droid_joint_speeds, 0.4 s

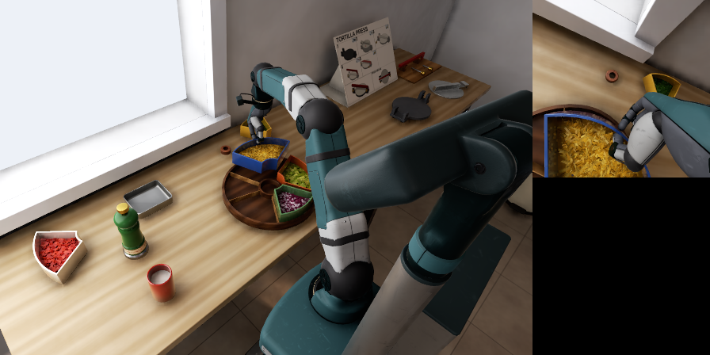R joints 26 37 71 72 1, 560 -232 899, -53 27 -80, 71 -37 -60, 2, tips 18 33 108, 19 55 107, 7 45 63. Torso joints 476. Camera -64 457 1645, 46 -55 -69, -72 -69 7

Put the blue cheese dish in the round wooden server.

[0.01, 0.03, 0.03, -0.05, 0.07, 1.00, 0.002, 0.003, -0.002, 0.000, 0.000, 0.000, 0.000, 0.000, 0.000, 0.000]
